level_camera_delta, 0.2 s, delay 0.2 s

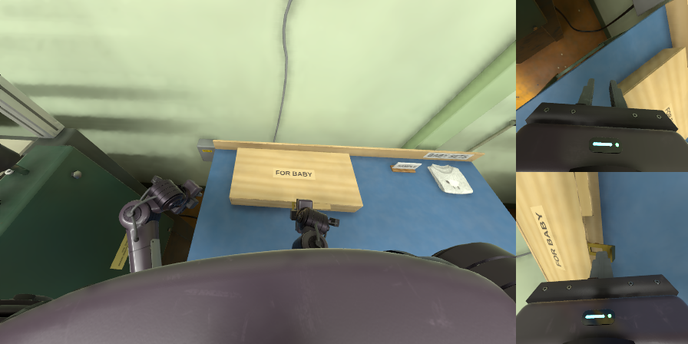R 162 668 239, 3 88 46, -6 47 -88, 0. L -243 621 278, 3 93 37, 64 -31 71, 28. Base. Head -6 57. Camera 784, 0 84 54, 100 0 0

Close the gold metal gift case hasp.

R499519502501500500501 L500500500 B500500500
